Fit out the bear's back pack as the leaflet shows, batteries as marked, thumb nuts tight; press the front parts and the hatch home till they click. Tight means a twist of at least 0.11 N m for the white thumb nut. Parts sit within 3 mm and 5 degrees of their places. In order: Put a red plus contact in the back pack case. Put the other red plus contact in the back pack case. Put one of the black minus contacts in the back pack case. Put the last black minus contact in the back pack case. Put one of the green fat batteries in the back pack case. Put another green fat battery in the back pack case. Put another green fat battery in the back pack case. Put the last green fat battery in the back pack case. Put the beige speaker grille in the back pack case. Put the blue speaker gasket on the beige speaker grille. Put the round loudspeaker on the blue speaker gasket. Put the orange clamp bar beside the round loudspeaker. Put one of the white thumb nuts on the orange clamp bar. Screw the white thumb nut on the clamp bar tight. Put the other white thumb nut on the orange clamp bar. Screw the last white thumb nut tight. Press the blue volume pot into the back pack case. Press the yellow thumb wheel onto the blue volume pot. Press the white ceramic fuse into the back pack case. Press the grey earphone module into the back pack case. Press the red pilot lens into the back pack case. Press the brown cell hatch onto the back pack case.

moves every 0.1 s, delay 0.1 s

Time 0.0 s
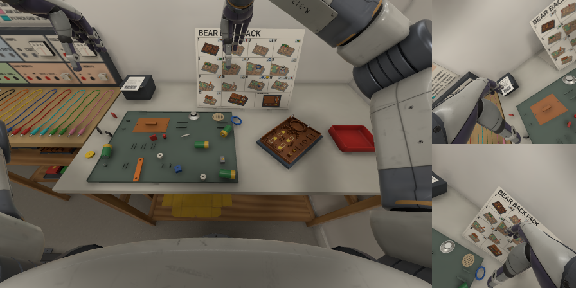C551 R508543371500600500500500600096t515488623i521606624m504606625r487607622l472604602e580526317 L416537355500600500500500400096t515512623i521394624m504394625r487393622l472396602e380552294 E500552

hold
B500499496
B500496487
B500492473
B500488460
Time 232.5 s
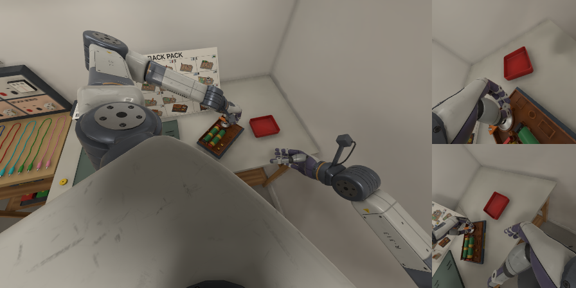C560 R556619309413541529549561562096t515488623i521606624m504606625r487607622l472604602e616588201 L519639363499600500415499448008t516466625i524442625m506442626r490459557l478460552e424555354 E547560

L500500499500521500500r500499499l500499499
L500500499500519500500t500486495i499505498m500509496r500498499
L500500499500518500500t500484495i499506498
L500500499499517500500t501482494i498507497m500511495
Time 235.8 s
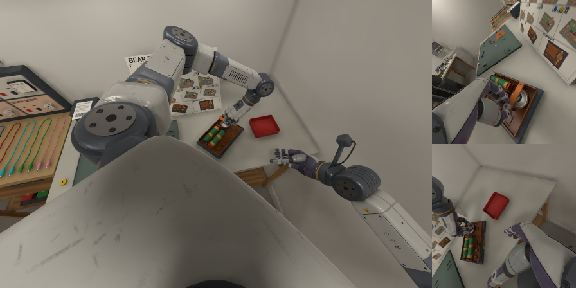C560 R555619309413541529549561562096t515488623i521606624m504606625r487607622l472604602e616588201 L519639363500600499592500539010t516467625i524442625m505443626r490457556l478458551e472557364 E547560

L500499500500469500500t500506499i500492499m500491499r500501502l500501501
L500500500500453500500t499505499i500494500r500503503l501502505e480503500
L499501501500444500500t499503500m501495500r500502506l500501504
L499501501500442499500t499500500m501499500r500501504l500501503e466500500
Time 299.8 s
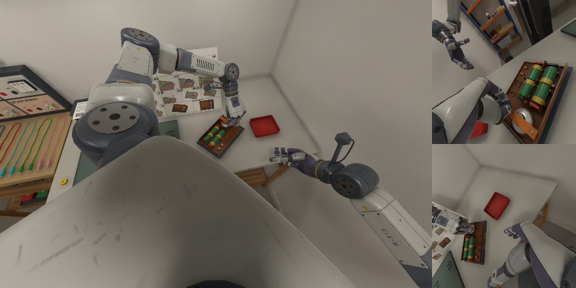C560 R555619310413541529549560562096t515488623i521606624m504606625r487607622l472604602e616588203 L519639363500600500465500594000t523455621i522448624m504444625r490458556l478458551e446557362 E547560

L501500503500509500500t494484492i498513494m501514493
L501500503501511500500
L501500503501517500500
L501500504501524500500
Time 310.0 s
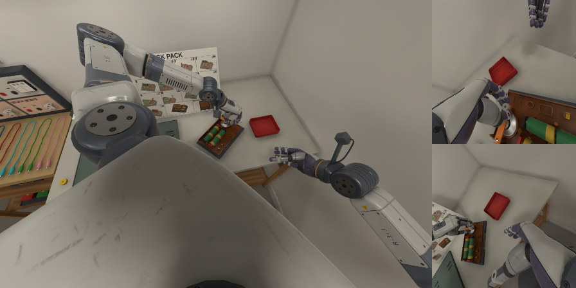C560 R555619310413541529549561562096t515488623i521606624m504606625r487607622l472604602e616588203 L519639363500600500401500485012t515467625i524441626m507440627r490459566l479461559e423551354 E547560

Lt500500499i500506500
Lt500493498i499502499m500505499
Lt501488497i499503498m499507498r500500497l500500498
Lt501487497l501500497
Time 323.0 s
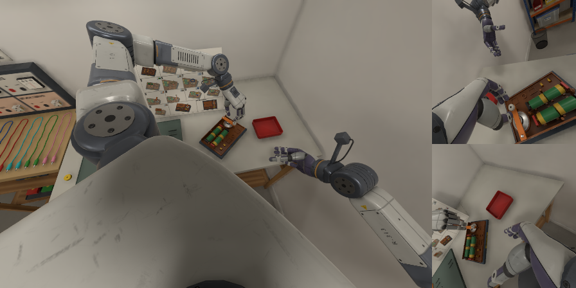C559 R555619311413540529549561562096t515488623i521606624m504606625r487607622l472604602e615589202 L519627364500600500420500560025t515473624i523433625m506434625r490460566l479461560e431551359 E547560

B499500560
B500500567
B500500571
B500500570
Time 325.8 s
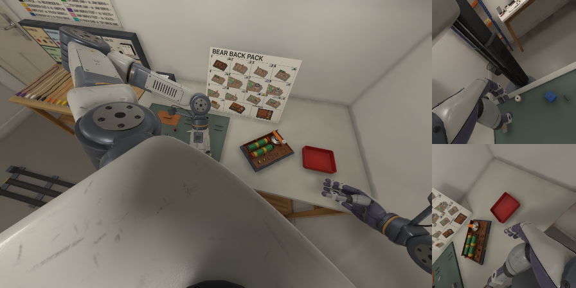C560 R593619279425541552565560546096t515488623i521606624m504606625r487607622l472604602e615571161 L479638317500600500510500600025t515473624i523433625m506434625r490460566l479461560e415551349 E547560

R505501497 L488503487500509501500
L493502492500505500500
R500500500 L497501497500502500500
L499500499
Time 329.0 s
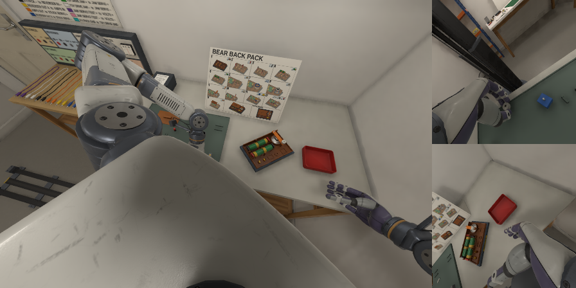C560 R595619278426541553566560546096t515488623i521606624m504606625r487607622l472604602e614570159 L474650312500600499523501597013t515467625i523440625m506438625r490460566l479461560e421555352 E547560

Li500505500m500506500
Li500500499m500507499
Lm500507499
Li500498500m500508499
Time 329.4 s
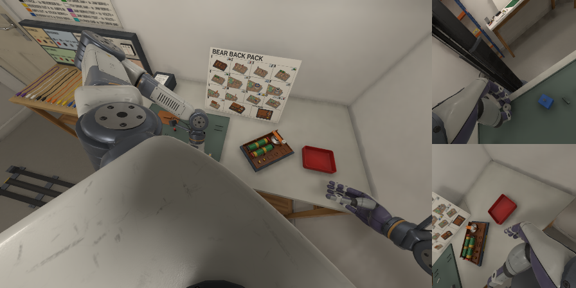C559 R595619278426541553566560546096t515488623i521606624m504606625r487607622l472604602e614570159 L474650312500600499523501597013t515469625i524442625m507441627r490460566l479461560e421555352 E547560

Lt500495499i500503500m499504498
Lt500490497i499506499m499506496r500500498l500500498
Lt501485496i499507498m499508495r500500497l500500497
Lt501487496m499510496l501500497
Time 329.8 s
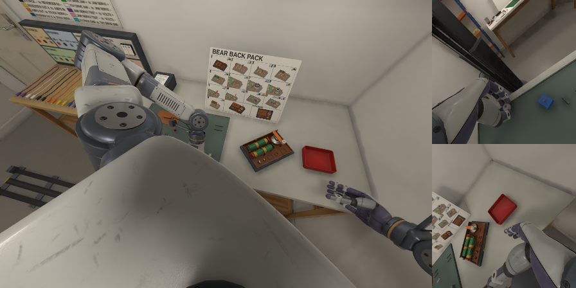C560 R595619278426541553566560546096t515488623i521606624m504606625r487607622l472604602e614570159 L474650311500600499523501597010t515467624i524442625m506441626r490460565l479461559e421555352 E547560

Lr500500497l501499497
Li498507498m500509497r500500497
Lr500500497l500500498
Lr500500497l500500498
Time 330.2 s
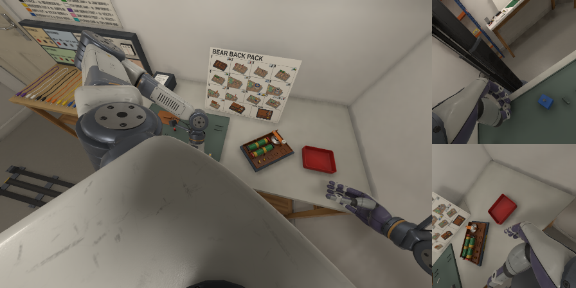C560 R595619278426541553566560546096t515488623i521606624m504606625r487607622l472604602e614570159 L474650311500600499523501597009t515466624i524442626m507441626r491460561l479460555e421555352 E547560

L500501503
L500495503501499500500t502489497i499507497m499509496r500499497l500499498
L502488503501498500500
L513482507501493500500m499510495r499499498l500499498
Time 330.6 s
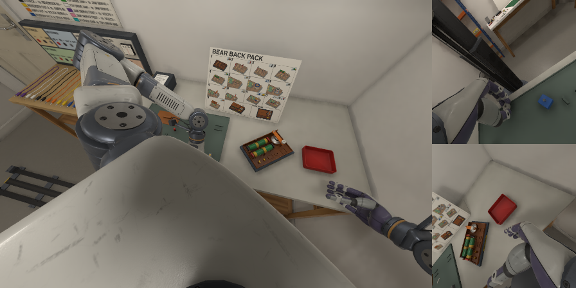C560 R595619278426541553566560546096t515488623i521606624m504606625r487607622l472604602e614570159 L474649312500600499522501598009t515466624i524443625m507442626r491460558l479460553e420555352 E547560

L526481511500487500500
L542485517500479500500t500487496m499507497r499499499l500499499
L553490521500473500500
L558494524500470500500e524503513
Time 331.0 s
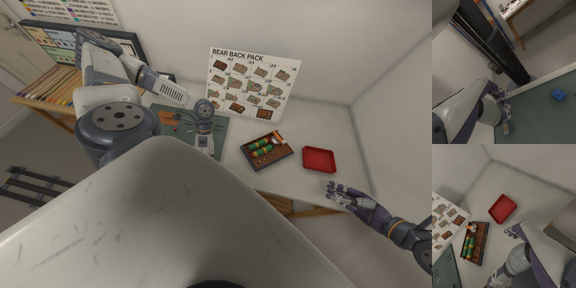C560 R595619278426541553566560546096t515488623i521606624m504606625r487607622l472604602e614570159 L487642317500600500500500600009t516467625i524443625m506443625r490459556l478459551e421554352 E547560

L560494525500469500500m500506498r500498499e526503513
L562494526500468500500e527502513
L562494525500468500500e528503512
L561494525500468499500e529501511
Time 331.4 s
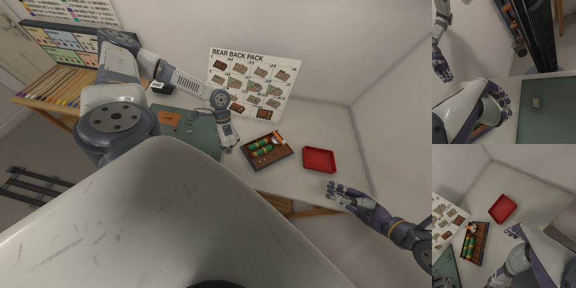C560 R595620278426541553566560546096t515488623i521606624m504606625r487607622l472604602e614570159 L512639327499600499457500590009t516467624i524443625m506443626r490457556l478458551e431555358 E547560

L561494525501468499500
L561494526501468499500
L561495525501468500500
L561494525501468500500e541497508
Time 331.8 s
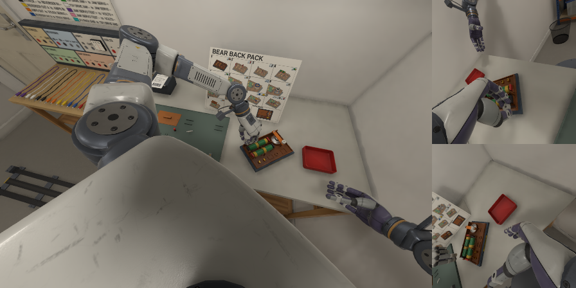C560 R595619278426541553566560546096t515488623i521606624m504606625r487607622l472604602e614570159 L537637338499600499422500563009t515467624i524443625m506443626r490457556l478458551e444555362 E547560

L561494524501469499500e544493507
L557495523501471499500e542492505
Re501498500 L550497520500474499500e539496502
L538498516500481499500e531498500
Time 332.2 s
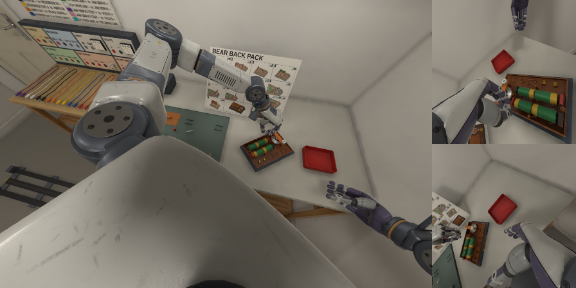C560 R595619278426541553566560546096t515488623i521606624m504606625r487607622l472604602e614570159 L560634347499600499403499525009t515467624i524443625m506443626r490457556l478458551e461553365 E547560

L526501512501487499500t499487496
L514505507501493500500
L506506502501496500500
L501505501
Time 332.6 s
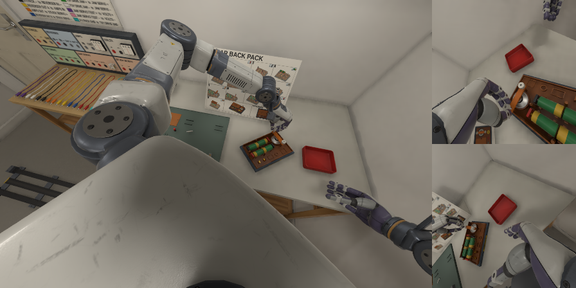C560 R595619278426541553566560546096t515488623i521606624m504606625r487607622l472604602e614569159 L570635352500600499400500509009t514467624i524443625m506442626r490457556l478458551e471554365 E547560

L500502500
hold
hold
L500500500
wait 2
L500500500501500500500
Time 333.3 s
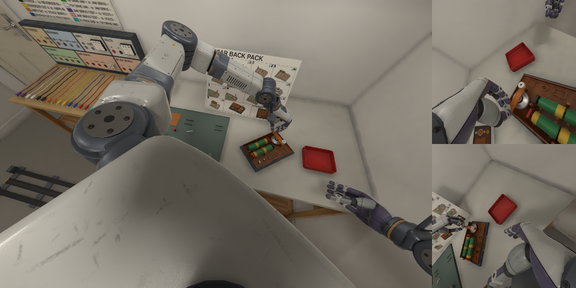C560 R595619278426541553566560546096t515488623i521606624m504606625r487607622l472604602e614569159 L570636352500600499400500507009t514467624i524443625m506442626r490457556l478458551e472554365 E547560

L500500500502500500500
L500501499502500500500
L500504500
L500506500
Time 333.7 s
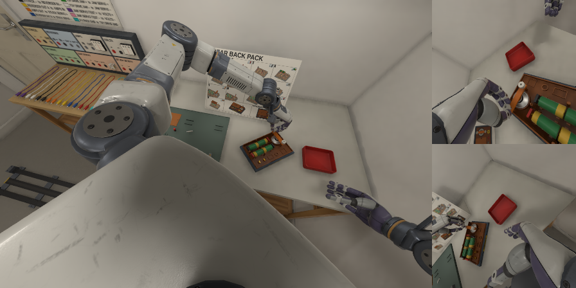C560 R595619278426541553566560546096t515488623i521606624m504606625r487607622l472604602e614569159 L570636352500600502400500508009t514467624i524443625m506442626r490457556l478458551e472554365 E547560

L500506500
L500505500
hold
L500500500
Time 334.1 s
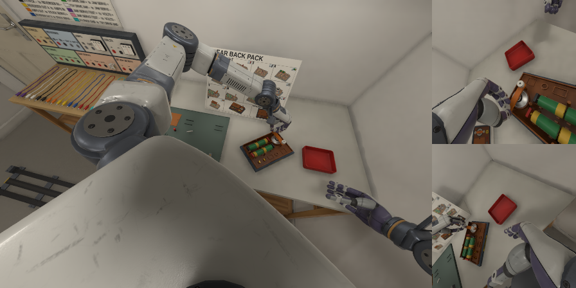C560 R595619278426541553566560546096t515488623i521606624m504606625r487607622l472604602e614569159 L571638352500600502400500507009t514467624i524444625m506443626r490457556l478458551e473555365 E547560

hold
hold
hold
hold
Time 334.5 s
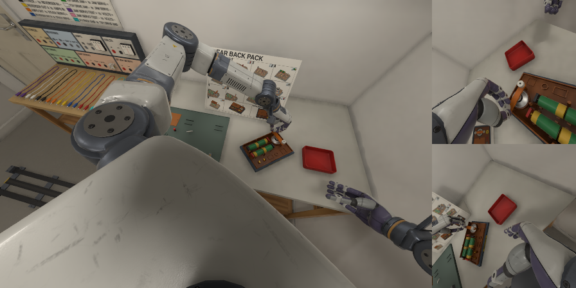C560 R595620278426541553566560546096t515488623i521606624m504606625r487607622l472604602e614569159 L570638352500600502400500507009t514467624i524444625m506442626r490457556l478458551e472555365 E547560

hold
hold
L499501500500499500500
hold
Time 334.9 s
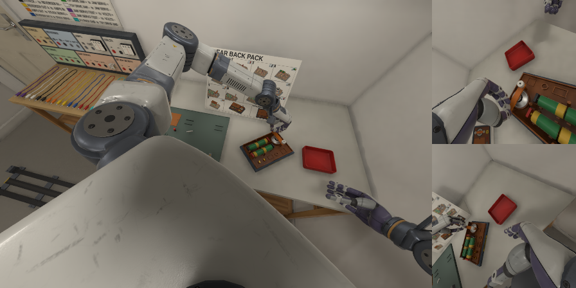C560 R595619278426541553566560546096t515488623i521606624m504606625r487607622l472604602e614569159 L570638352500600502400500507009t514467624i524444625m506442626r490457556l478458551e472555365 E547560

L499501500500500500500
L499501500500502500500
L499501499500501500500
L500501499500498500500
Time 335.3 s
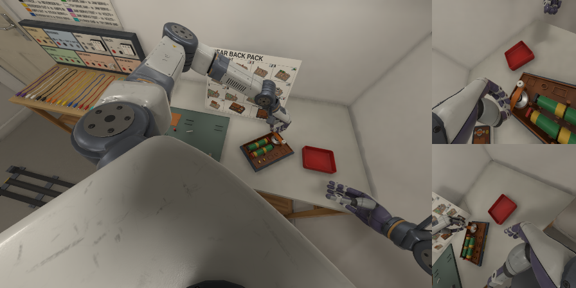C560 R595619278426541553566560546096t515488623i521606624m504606625r487607622l472604602e614569159 L570638352500600502400500508009t514467624i524444625m506442626r490457556l478458551e472555365 E547560

L500501499500499500500
L501501499500502500500
L501501500500501500500
L501501501500499500500
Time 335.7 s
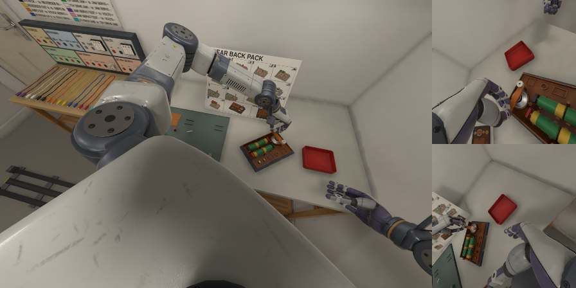C560 R595619278426541553566560546096t515488623i521606624m504606625r487607622l472604602e614569159 L571638351500600502400500508009t514467624i524444625m506442626r490457556l478458551e472555365 E547560

hold
L500500502500501500500
L499500501500501500500
L499500501500499500500
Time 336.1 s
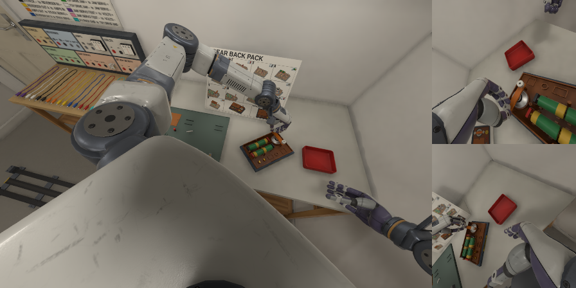C560 R595619278426541553566560546096t515488623i521606624m504606625r487607622l472604602e614569159 L571638352500600502400500508009t514467624i524443625m506442626r490457556l478458551e473555365 E547560

L499500500
L499500500500500500500
Lt502487496
L500500500
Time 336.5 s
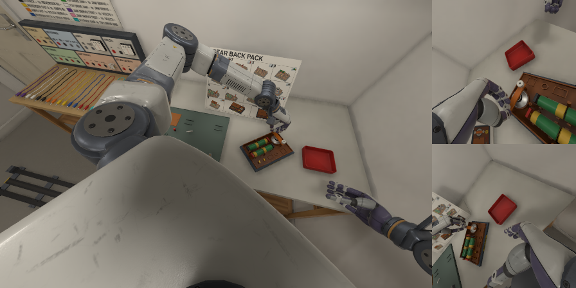C560 R595619278426541553566560546096t515488623i521606624m504606625r487607622l472604602e614569159 L570638352500600502400500507009t514467624i524443625m506442626r490457556l478458551e472556365 E547560

hold
hold
hold
L500501500
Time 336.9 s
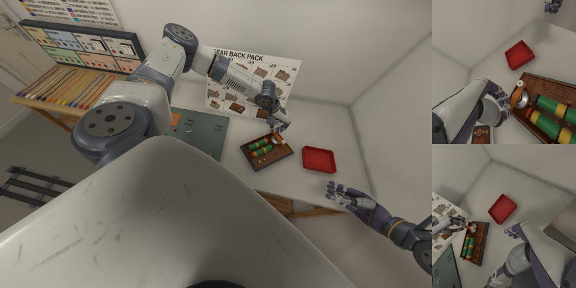C560 R595619278426541553566560546096t515488623i521606624m504606625r487607622l472604602e614569159 L570638352500600502400500507009t515467624i524443625m506442626r490457556l478458551e472556365 E547560

L500502500
hold
hold
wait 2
L499501500499506501500t500485495i498507498m500507497
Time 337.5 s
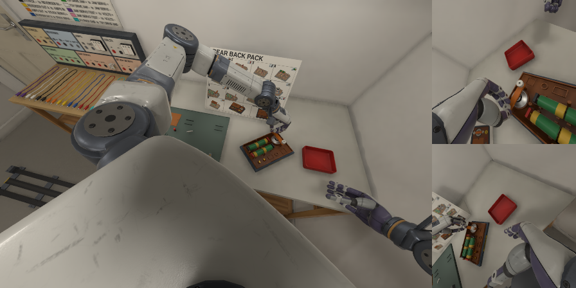C560 R595619278426541553566560546096t515488623i521606624m504606625r487607622l472604602e614569159 L571639352500600502400500507009t515467624i524443625m506442626r490457556l478458551e472556365 E547560

L499501500498511501500t500483494i498508497m500508496
L500501500498515500500
L500501500499518500500
L499500500500520500500
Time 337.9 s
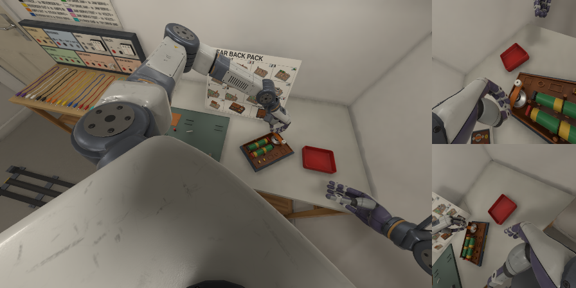C560 R595619278426541553566560546096t515488623i521606624m504606625r487607622l472604602e614569159 L570639352500600500402500520008t515466624i523444625m506443626r490457556l478458551e473556365 E547560

L499500500500522500500
L500501500500525500500e509512497
L500501500500529500500
L500500500500533500500
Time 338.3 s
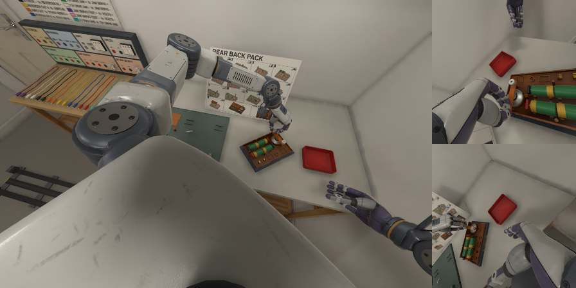C560 R595619278426541553566560546096t515488623i521606624m504606625r487607622l472604602e614569159 L570639352500600500413500549008t515466624i523444625m506442625r490457556l478458551e475561364 E547560

L500500500500536500500
L500501500500540500500
L500500500500542500500e541503489
L500500500501544500500
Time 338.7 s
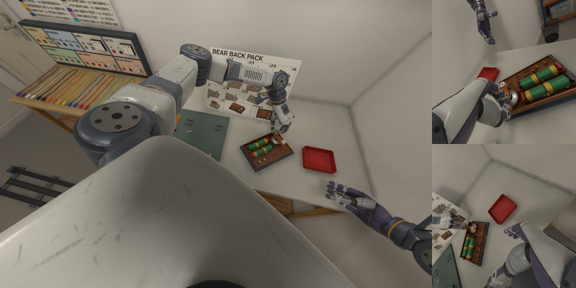C560 R595620278426541553566560546096t515488623i521606624m504606625r487607622l472604602e614569159 L570639352500600499447501585008t515466624i523444625m506443625r490457556l478458551e485566361 E547560

L500500500501546500500
L500500500501548500500
L500500500501548501500
L500500500501548501500t499483494e546495473
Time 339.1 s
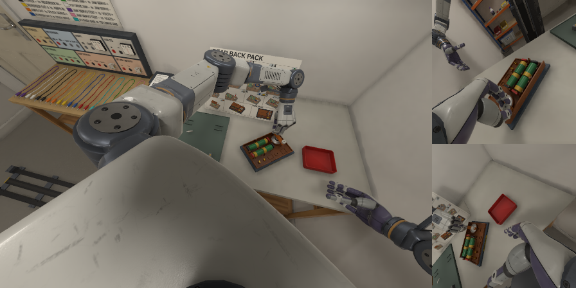C560 R595619278426541553566560546096t515488623i521606624m504606625r487607622l472604602e614569159 L570639352501600499509501600008t515467624i523444625m506443625r490457556l478458551e503567354 E547560

L501500500501548501500
L501500500501547500500
L500500500501542500500m500506498
L500500500501528500500
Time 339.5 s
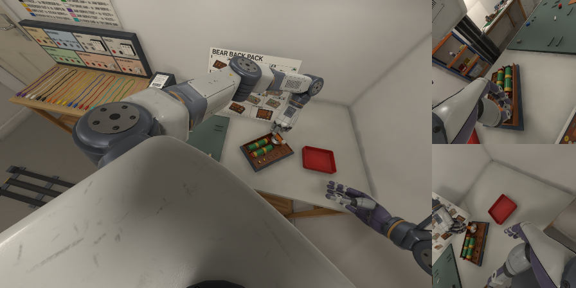C560 R595620278426541553566560546096t515488623i521606624m504606625r487607622l472604602e614569159 L570639352500600499569501573009t515467624i523444625m506443625r490457556l478458551e518566344 E547560

hold
hold
hold
hold
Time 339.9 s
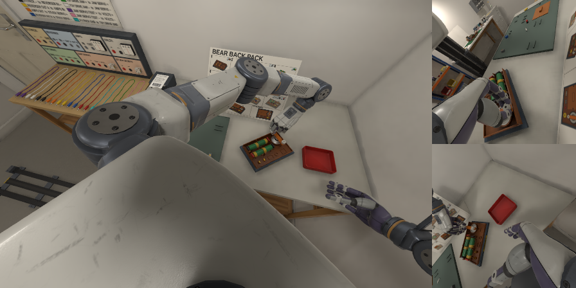C560 R595620278426541553566560546096t515488623i521606624m504606625r487607622l472604602e614569159 L570639352500600499584501554009t515467624i523444625m507443626r490457556l478458551e521565342 E547560

hold
L501498500501498500500t499490497i499504499m500503499
L501497500501496500500t500499500i500501500m500501500
L501497500501493500500t500502500i500498500m500498500
L500498500501487500500t500504500i500497500m500496500
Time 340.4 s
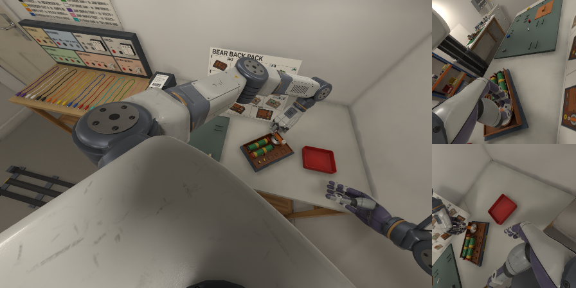C560 R595620278426541553566560546096t515488623i521606624m504606625r487607622l472604602e614569159 L570638352500600499582501557011t515469625i524443625m507442626r490457556l478458551e521565342 E547560

L500499501501474500500t500506499i500493499m500491499r500501502l500501501e489499509
L500501501501461500500t500505500i500493500r500502504l500501504
L500500502500454500500t500501500r500503505l500501503
L499500501500453500500m500499500r500501506l501501505e460502525
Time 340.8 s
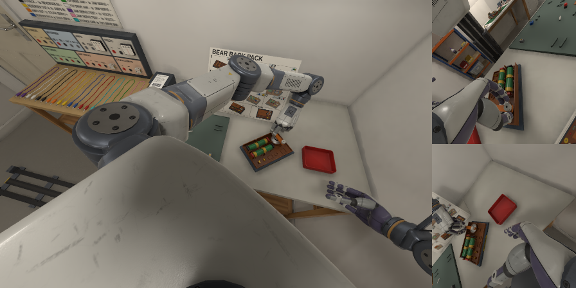C560 R595620278426541553566560546096t515488623i521606624m504606625r487607622l472604602e614569159 L570638352500600500553500585025t515474624i524435625m507434625r490459559l478460553e517566345 E547560

L499500501500453500500l500500503
L499500500500453499500r500500504l500500503e453500526
L500500500500453499500
L500499500500454499500r500500502
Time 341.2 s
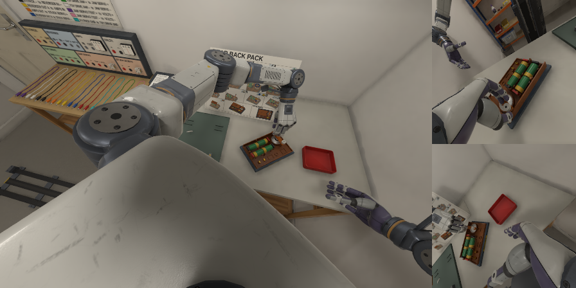C560 R595620278426541553566560546096t515488623i521606624m504606625r487607622l472604602e614569159 L570638352500600500490500599024t515473624i524434625m507433625r490460564l478460557e501567355 E547560

L500500500500456499500l501500501e455496515
L499500500500459499500
L500500499500463499500
L500500499500466499500l500501501e474489507
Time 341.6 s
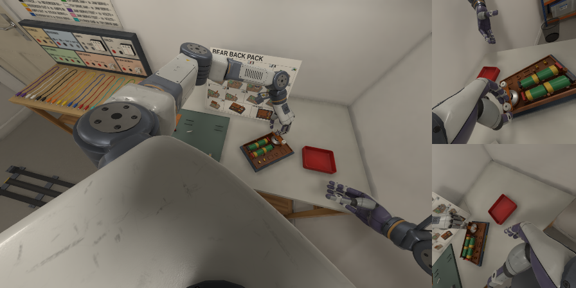C560 R595620278426541553566560546096t515488623i521606624m504606625r487607622l472604602e614569159 L570638352500600500435500576024t515473624i524434625m507433625r490460566l479460559e483565361 E547560

L500500500500470499500
L500499500499473499500
L500499499499477500500
L500500500500479500500e497483503
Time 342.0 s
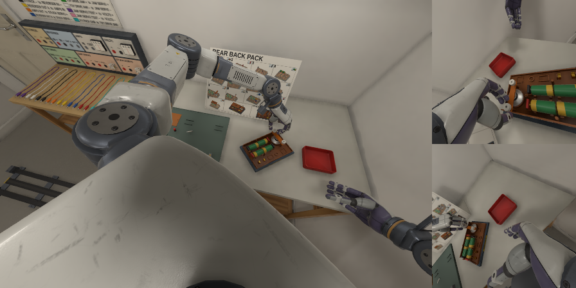C560 R595620278426541553566560546096t515488623i521606624m504606625r487607622l472604602e614569159 L570638352500600499410500543024t515473624i524434625m507433625r490460566l478461559e474561364 E547560

L500500500501481500500
L500500500500482500500
L500500500500483500500
L500500500500483500500
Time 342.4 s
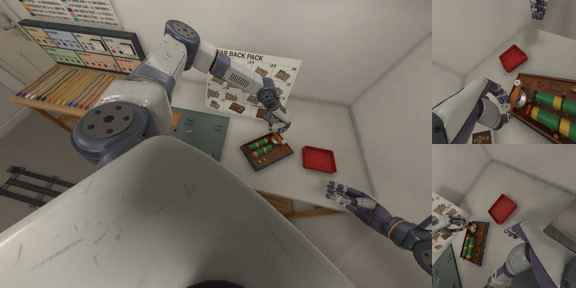C560 R595619278426541553566560546096t515488623i521606624m504606625r487607622l472604602e614569159 L570638352500600500402500518024t515473624i524434625m507433625r490460566l478461559e474554365 E547560

L500500499500482500500
L500500500499480500500
L500501500499477500500
L500500500500474500500
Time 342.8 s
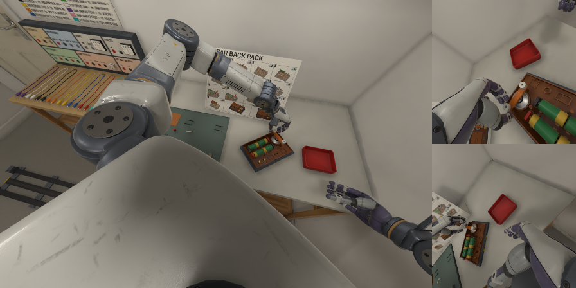C560 R595619278426541553566560546096t515488623i521606624m504606625r487607622l472604602e614569159 L570638352500600499400500492024t515473624i524434625m507433625r490460566l478461559e473554365 E547560

L501500500501471500500e502514498
L501499500500467500500
L502499500500462500500
L501501500500457500500
